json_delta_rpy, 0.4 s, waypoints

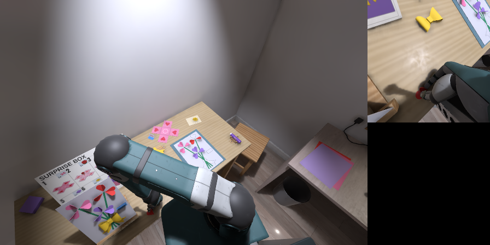R 215 280 18, -33 50 -80, 44 -67 -60, 2, tips 15 34 124, 16 59 125, 7 43 74. Base. Camera 13 152 962, 61 -17 -78, -28 -96 0

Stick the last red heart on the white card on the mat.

{"arm": {"position": {"x": 0.0, "y": 0.0, "z": -0.1}, "grip": 0.00, "thumb": {"thumb_x": 0.1, "thumb_y": 8.2, "thumb_z": 0.1}, "index": {"index_x": 0.7, "index_y": -8.2, "index_z": 0.2}, "middle": {"middle_x": 0.0, "middle_y": 0.0, "middle_z": -0.2}}}
